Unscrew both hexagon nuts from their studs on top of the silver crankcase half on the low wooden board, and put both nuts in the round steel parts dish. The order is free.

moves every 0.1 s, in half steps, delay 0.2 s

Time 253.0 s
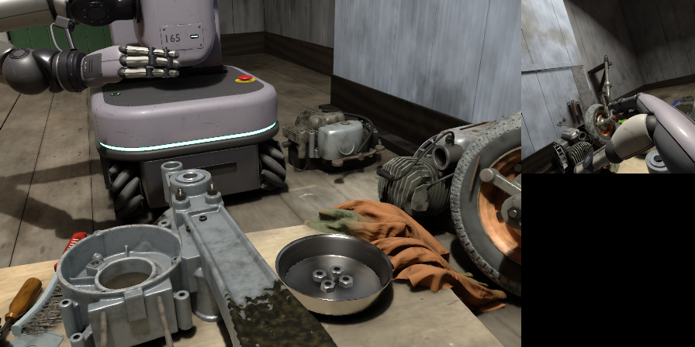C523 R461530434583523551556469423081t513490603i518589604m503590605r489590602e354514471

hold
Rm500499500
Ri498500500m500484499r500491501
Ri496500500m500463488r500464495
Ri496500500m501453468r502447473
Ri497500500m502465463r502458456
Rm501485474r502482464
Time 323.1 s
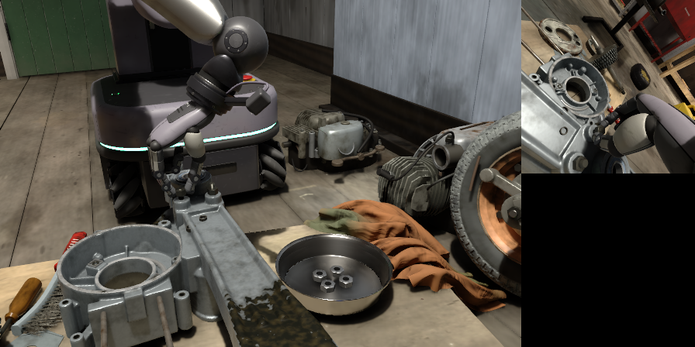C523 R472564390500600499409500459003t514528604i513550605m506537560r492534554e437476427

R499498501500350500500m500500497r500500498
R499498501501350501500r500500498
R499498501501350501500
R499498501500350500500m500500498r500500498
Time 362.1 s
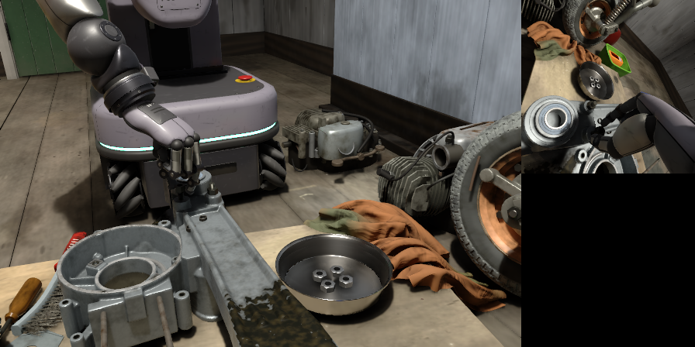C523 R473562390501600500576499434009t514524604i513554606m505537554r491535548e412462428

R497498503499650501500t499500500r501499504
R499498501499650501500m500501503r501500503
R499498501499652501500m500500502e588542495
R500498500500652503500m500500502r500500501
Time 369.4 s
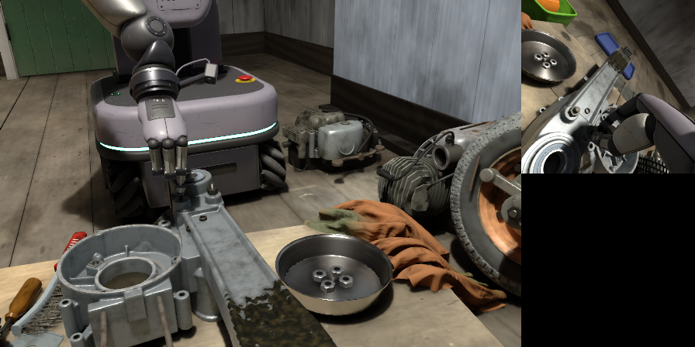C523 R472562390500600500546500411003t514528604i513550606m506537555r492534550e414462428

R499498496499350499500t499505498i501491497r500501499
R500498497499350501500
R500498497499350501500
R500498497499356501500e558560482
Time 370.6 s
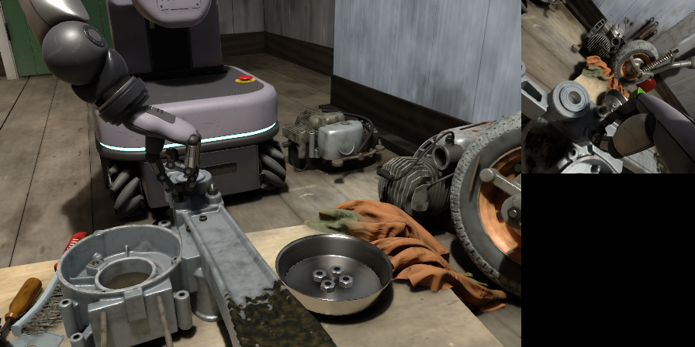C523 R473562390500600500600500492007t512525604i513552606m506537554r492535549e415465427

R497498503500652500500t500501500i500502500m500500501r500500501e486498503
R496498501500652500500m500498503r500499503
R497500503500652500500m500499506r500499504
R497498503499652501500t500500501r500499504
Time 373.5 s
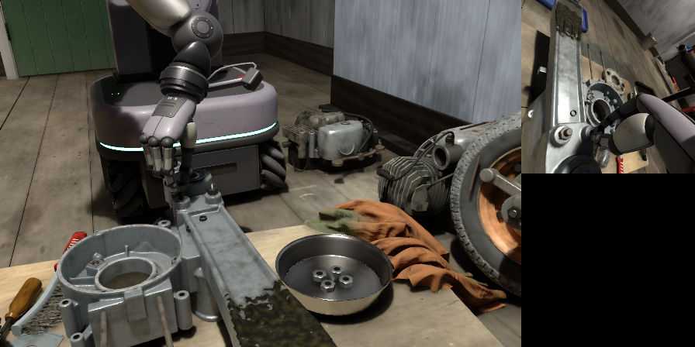C523 R472562390500600499477500403003t513528605i513550605m505537557r492533551e422465427

R499498499499350501500
R499498499497350500500
R499498499499350499500
R500498497500350500500m500501499r499501499
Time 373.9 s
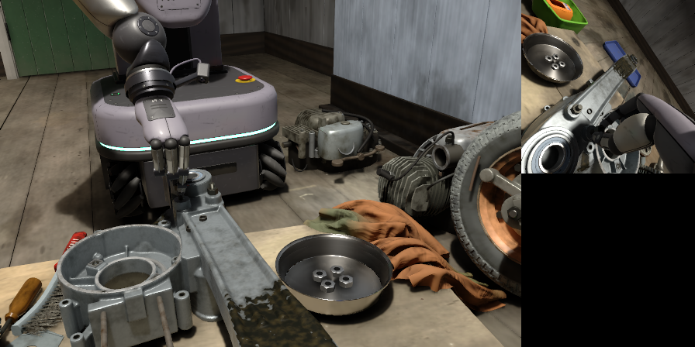C523 R472562390500600500555500417002t513528605i513550605m505537555r492534549e412462428

R500498497500350500500
R500498497499348501500e550544485
R500498497499356501500
R500498500499386501500
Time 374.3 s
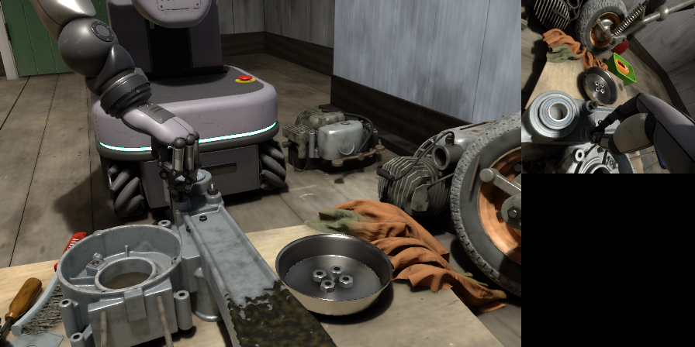C523 R473562390501600500599499483003t513528605i513550605m505538554r491535548e415465427

R499498501501430501500t500507498i501495498
R499498501500504500500t500502500i501498500
R499498501500572500500t500498500i500499500
R499498501500622500500t500497500i500501500
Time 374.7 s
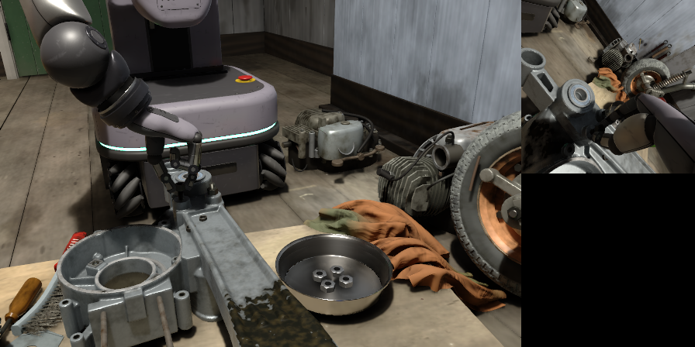C523 R472562390500600500591500541003t513529604i513551605m505538554r491535548e421471425

R499498501500644500500t500496500i499502500
R497498503500650500500i499503500
R497496503500652500500t500498500
R497498503500652500500i500501500m500500502r500499502e482502501
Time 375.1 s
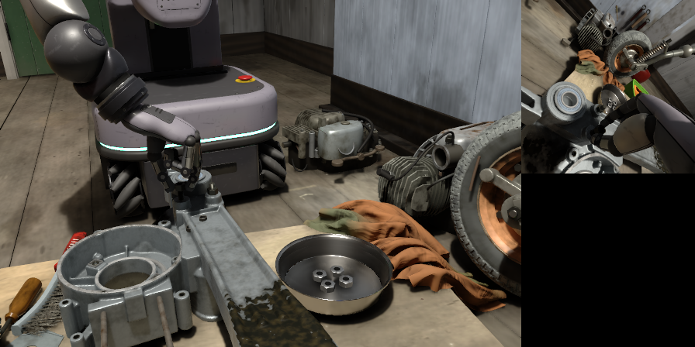C523 R473562390500600500598500481008t513525605i513553606m505538554r491535548e413463428

R497498503500652500500m500501503r500499504
R497498503499650501500m500499505r501499505
R496498501500650503500m500500504r501499505
R499498501499650501500
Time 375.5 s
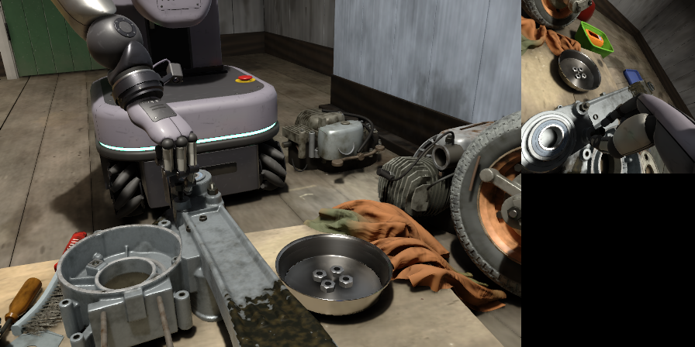C523 R473562390501600501551500414010t513524605i513554606m505538556r491534551e413463427

R499498501499652501500m500500502r500500502
R500498500499652501500
R501498501500652503500m500500502
R500498503501650501500
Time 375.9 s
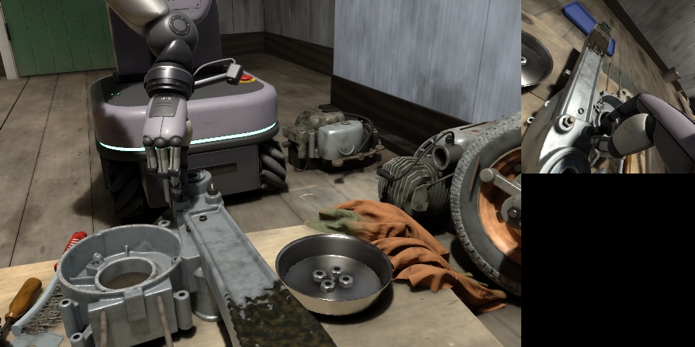C523 R473562390501600500471500404010t513524605i513554606m505537560r492534555e427467426

R501498504501642501500m500500501
R500498506500604500500
Rm500499501
R500500503500522500500
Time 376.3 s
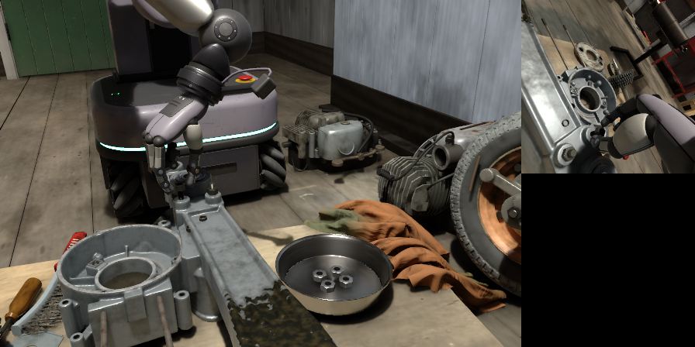C523 R473562390501600500411500455010t513524605i513554606m506537561r492534555e438476427

hold
hold
hold
R500498500500506500500t500506500i501494500
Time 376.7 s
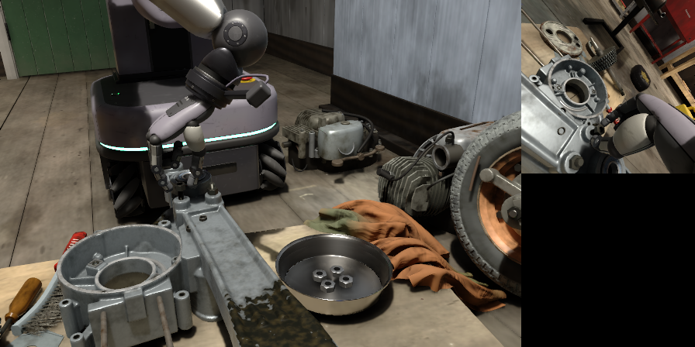C523 R473562390500600500404500471009t513524605i513554606m506537562r492534555e439478427

R500498500500512500500
R500498500500510500500t500503499i500497499
R499498501500494500500t501506498i501493498m500500499r500500499
R499498501499452501500t501508497i501492497m500500497r500500497
R499496501499408501500e458458494
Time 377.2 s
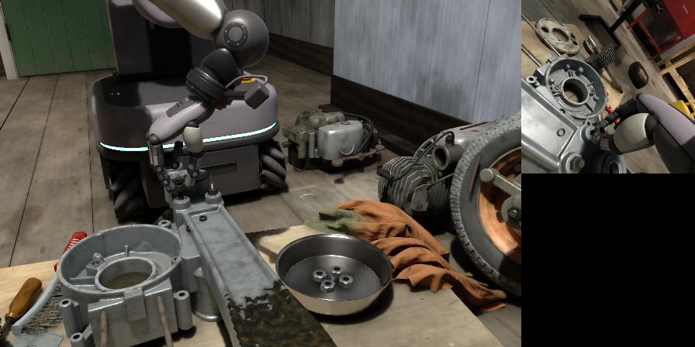C523 R472562390500600500403500475004t513527605i513551606m506537562r492534555e439479427

R499496501499374501500t500507498m500500497
R499496501500358500500m500500497r500500498
R499496501500352500500r500500498
R499498501500352500500
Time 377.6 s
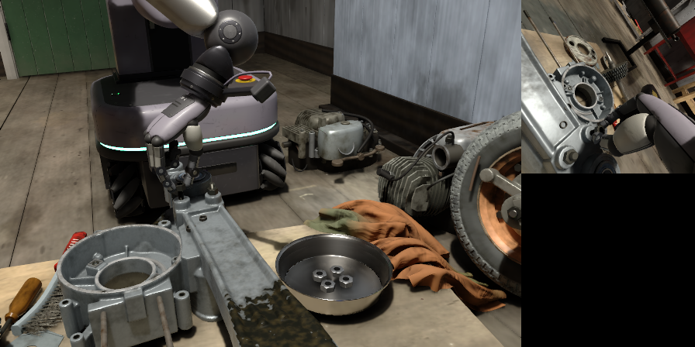C523 R472562390500600499425500433003t513527604i513549605m506537559r492534552e432471426

R499498501500350500500m500500497r500501498
R499498501500350500500e408474506
R500496500500350500500
R499496499499352501500
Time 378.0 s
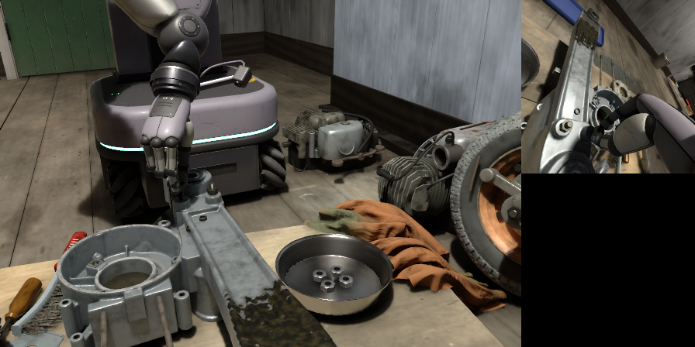C523 R472562390500600500497500400003t513528604i513549605m506537556r492534550e418464427

R499498499499352501500
R500496497499350501500
R500496497500350500500
R500496497500350500500e538522490
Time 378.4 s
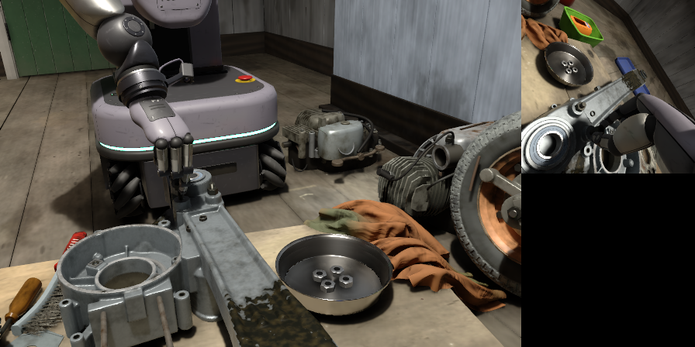C523 R472562390500600500571500430003t514528604i513550605m506537555r492535549e412462428

R501498499500352500500
R501496499500358500500
R500496500501388501500
R500496500501432501500t499505499i501495499r500501499
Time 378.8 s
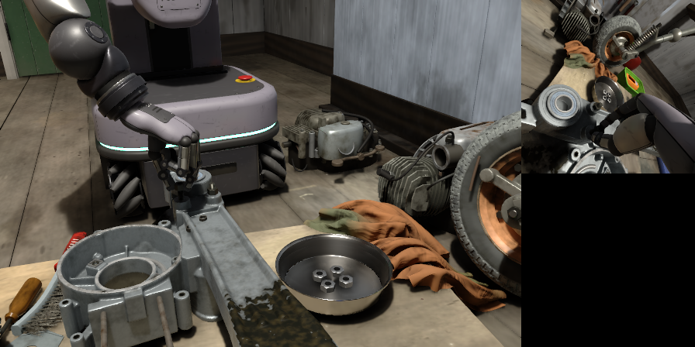C523 R473562390500600499600500505003t514528604i513550605m506537555r492535549e418467426

R499498501500506500500t499501500i500498500r500500499
R500498503500574500500t500498500i500500499r500499500
R500498503500622500500t500497500i500501499r500499501
R499498501500644500500t500497500i500502500r500500501
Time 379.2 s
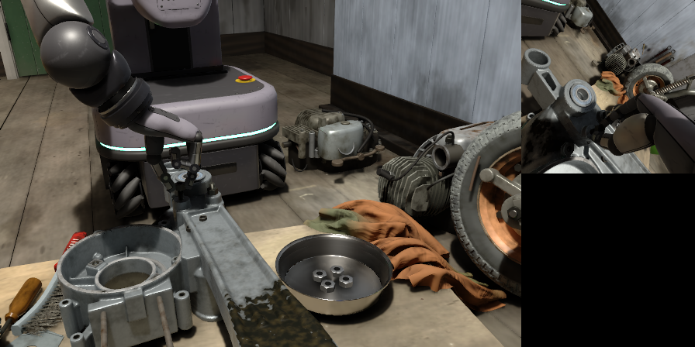C523 R473562390500600500593500536003t514528604i513551606m506537555r492535548e420469426

R499496501500650500500i500502500
R497498503500652500500e462482510
R497498503500652500500
R494498503500652500500
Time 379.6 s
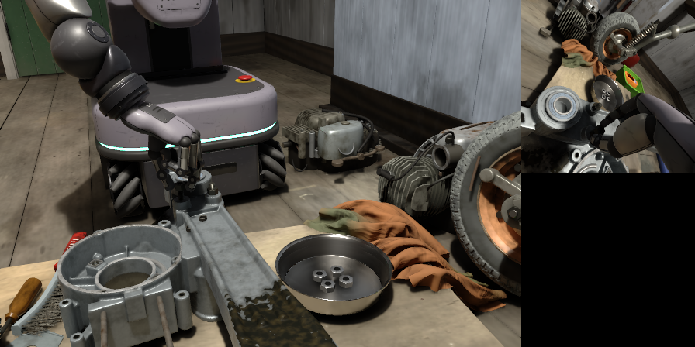C523 R473562390501600500592500461008t513524605i513553605m506537555r492535549e413462428

R496498504500650503500
R497498503499650501500m500499502r500499502
R499498501499650501500i500501500m500498503r500499504
R500498500499652501500m500500506r500499504
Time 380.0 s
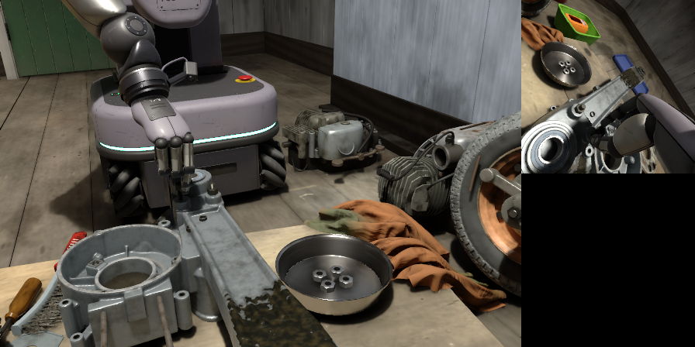C523 R473562390501600501533500406008t513525604i513554605m506537555r492535549e415464427

R500498500499652501500t500499500r500500504
R501498501500652503500t499499500
R500498503501650501500m499500502
R500498503501644501500m499500502
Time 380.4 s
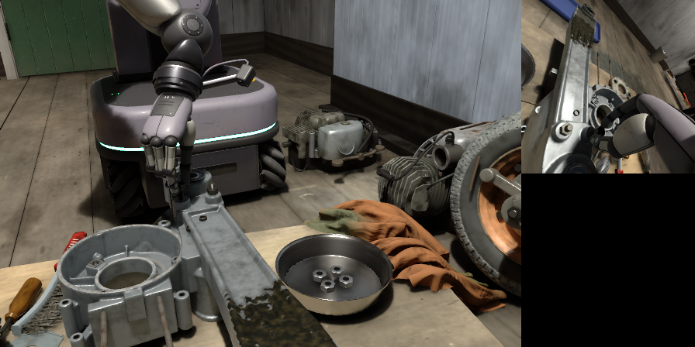C523 R473561390501600500452500412009t513524604i513555605m506536560r492534554e429470426

R499498504501604501500
R500500506501560501500
hold
hold
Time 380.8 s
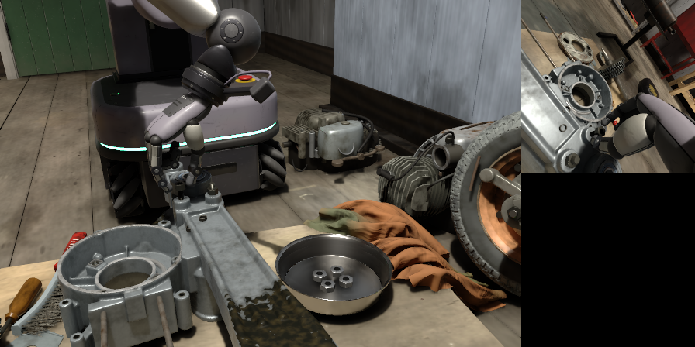C523 R472561390500600500406500466009t513524604i513555605m505536562r492534555e438478427

R500498500
hold
R500498500499504499500t500505500i500496500
R500498500499514499500
R500498500500516500500t500505500i500496500
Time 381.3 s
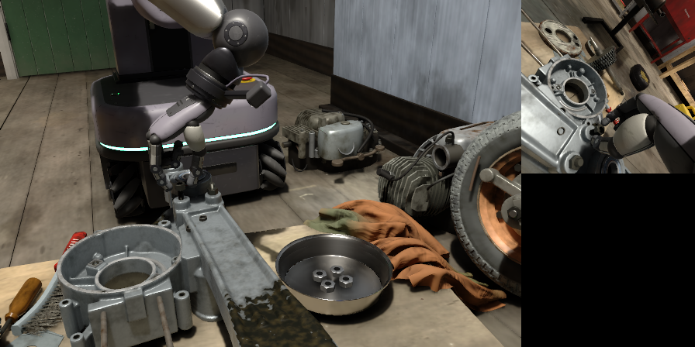C523 R473562390500600500404500471009t512524604i513555605m505536562r492534555e439478427

R500498500499510501500t500501500i500499500
R499498501499476501500t501505498i501495498m500500499r500500499
R499498501499430501500t501507498i501494498m500500497r500500497
R499498501500388500500t501508498i501493498e445450492
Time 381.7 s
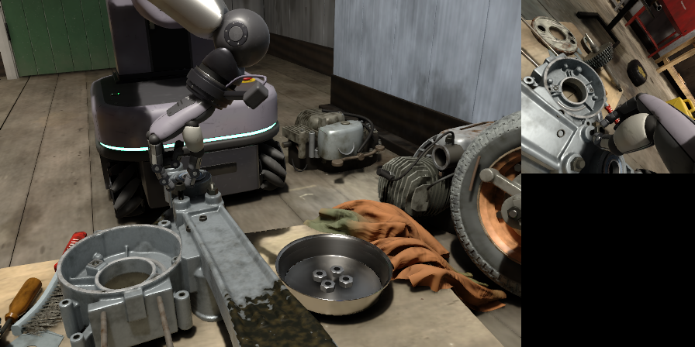C523 R473561390500600500403500478004t512527605i513552605m505536562r492534555e439479427

R499498501500362500500m500500497
R499498501500352500500i500495499m500500497r500500498
R499498501500350500500t500507498r500500498
R499498501500350500500m500500497r500500498
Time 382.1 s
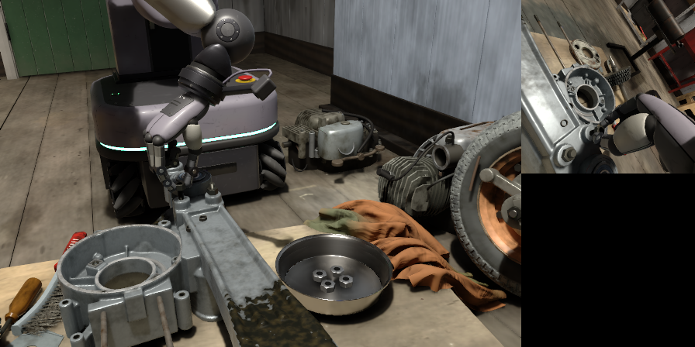C523 R472562390500600500431500428003t513528605i514550605m505536559r492534552e430471426

R499498501500350500500
R497498500499350501500m500500498r500501498e409476508
R499498499499350501500
R499498499499348501500t500507498m500501499
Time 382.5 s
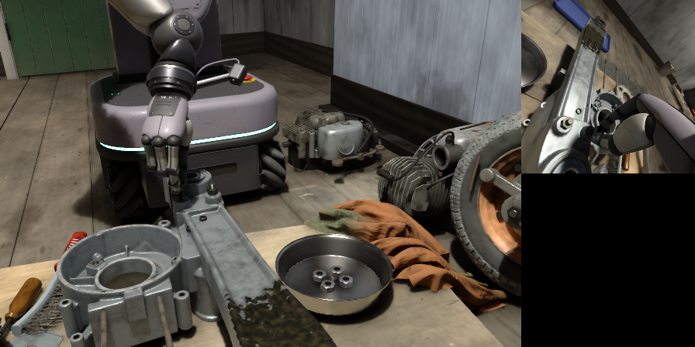C523 R472561390501600500506500400003t513528605i513550605m505537556r492534550e416464427

R499498499500348500500
R500498497500348500500
R500498497500350500500
R500498497500350500500e550532488
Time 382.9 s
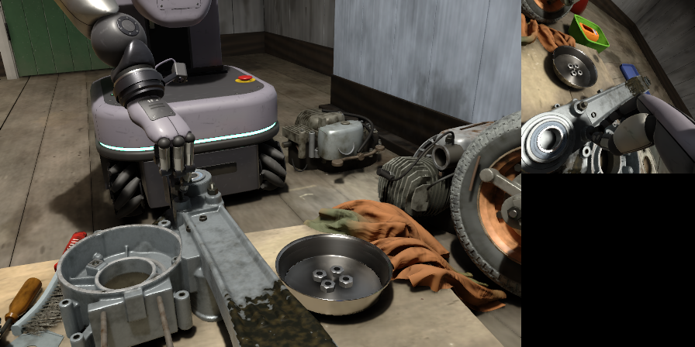C523 R472561390500600500578500437003t513528604i513550605m505537555r492535549e412461428

R501498499499350501500
R501498499499362501500
R501498501501384501500
R501496501501418501500
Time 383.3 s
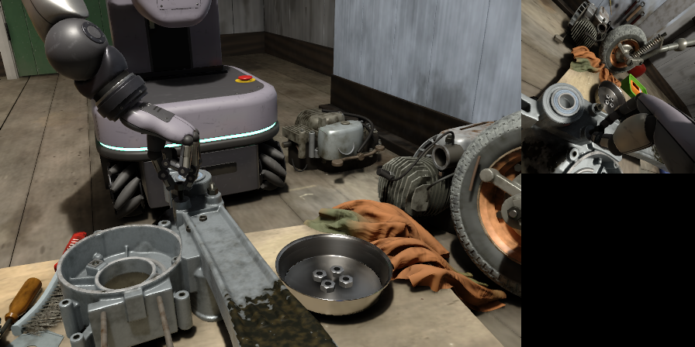C523 R473561389500600499599500515003t514528604i513550605m505538555r492535549e420468426

R503492503501450501500
R501486501500478500500t498506498i501493498r500501499
R501478501500496500500
R501470501500508500500
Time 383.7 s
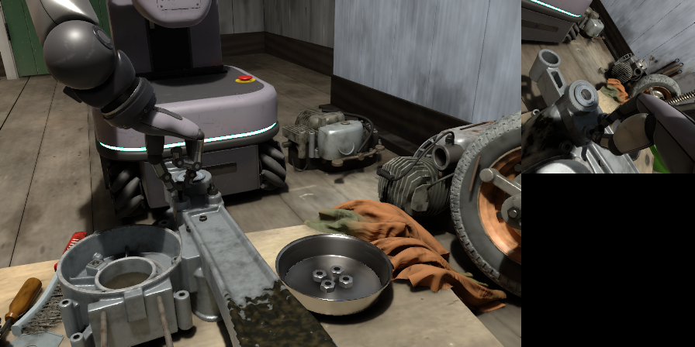C523 R473561390500600500582500557003t513529604i513551605m505538555r492535549e425473425

R500462500500518500500
R500464500500518500500t502506498
R500474500500514500500
hold
